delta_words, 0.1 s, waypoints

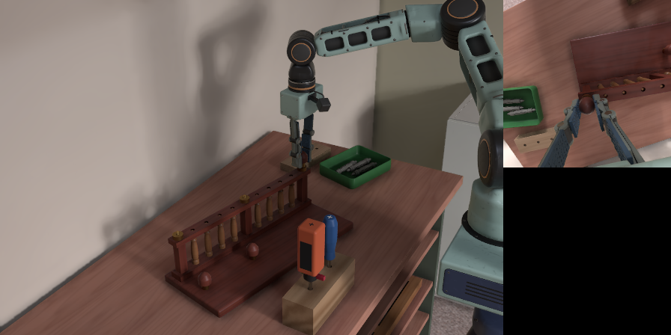R 94 777 1462, 0 100 0, -65 0 -76, 26. Base. Camera 938, -2 48 88, 100 4 0

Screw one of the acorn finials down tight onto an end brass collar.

R right 0 cw 25 close 5 B501501500
